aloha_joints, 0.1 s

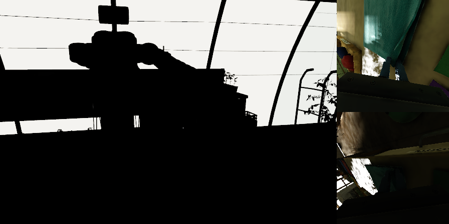R joints 82 -19 -118 78 93 -103 99, 537 282 828, 0 -64 -77, 0 77 -64, 15. L joints 52 51 -68 87 105 -62 20, 807 281 828, -1 -64 -77, 0 77 -64, 15. Torso joints 755. Base. Camera 1862 -8 1282, -95 22 -23, 22 98 1
[0.911, 0.898, -1.178, 1.513, 1.838, -1.088, 0.342, 0.14, 1.431, -0.329, -2.058, 1.361, 1.626, -1.799, 1.726, 0.14, 0.755, 0.000, 0.000, 0.000]

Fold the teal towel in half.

[0.908, 0.912, -1.170, 1.506, 1.850, -1.100, 0.324, 0.13, 1.433, -0.357, -2.061, 1.326, 1.639, -1.800, 1.715, 0.14, 0.754, 0.000, 0.000, 0.000]
